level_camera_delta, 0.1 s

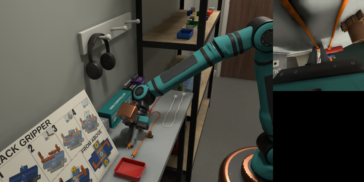R -48 666 825, -30 64 -71, 92 0 -40, 12. Camera 682, -1 45 89, 100 3 0

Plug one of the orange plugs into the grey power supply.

R492477505500500500488
